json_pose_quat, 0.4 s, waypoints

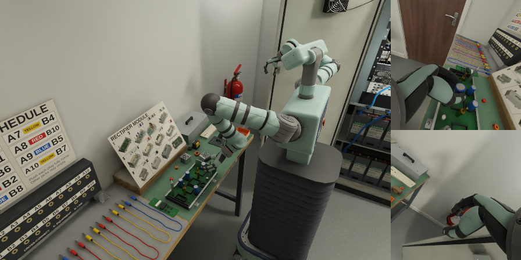R 296 -408 371, 0 0 -100, 98 -18 0, 39, tips 13 14 105, 20 64 106, 5 65 105. L 360 331 143, 85 21 -49, 37 -89 26, 19, tips 12 -23 104, 20 -54 105, 5 -54 105. Base. Camera -119 1124 995, 45 -69 -57, -85 -53 -4
{"right": {"position": [0.296, -0.408, 0.371], "rotation": [0.001, 0.768, 0.641, 0.001], "gripper": 0.039, "thumb": [0.013, 0.014, 0.105], "index": [0.020, 0.064, 0.106], "middle": [0.005, 0.065, 0.105]}, "left": {"position": [0.360, 0.331, 0.143], "rotation": [0.016, 0.829, 0.234, 0.507], "gripper": 0.019, "thumb": [0.012, -0.023, 0.104], "index": [0.020, -0.054, 0.105], "middle": [0.005, -0.054, 0.105]}, "base": [0.000, 0.000, 0.000]}

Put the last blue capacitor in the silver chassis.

{"right": {"rotation": [0.000, 0.768, 0.641, 0.000], "thumb": [0.013, 0.013, 0.105], "middle": [0.005, 0.064, 0.105]}, "left": {"position": [0.358, 0.349, 0.067], "rotation": [-0.057, 0.878, 0.118, 0.460], "gripper": 0.004, "thumb": [0.013, -0.033, 0.101], "index": [0.019, -0.050, 0.104], "middle": [0.005, -0.049, 0.103]}}
